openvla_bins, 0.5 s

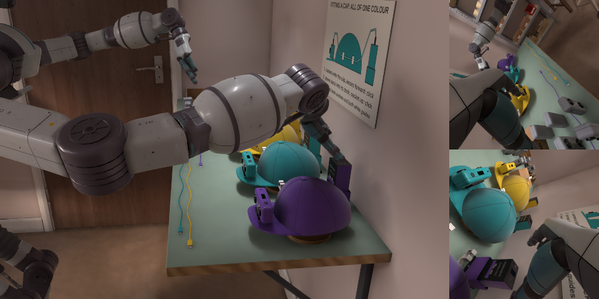R 278 -12 1011, 61 70 37, -9 -41 91, 85, tips 21 -14 152, 22 129 153, 9 55 93. L -124 -297 1550, 43 82 39, -10 -38 92, 85, tips 21 14 152, 22 -129 153, 9 -54 93. Base. Camera 573, 0 -92 -39

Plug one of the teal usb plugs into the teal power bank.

91 138 88 127 126 134 154 128 136 129 128 120 129 128 128 128 127 163 84 111 97 132 146 128 120 129 127 142 130 128 128 128 128 128 128
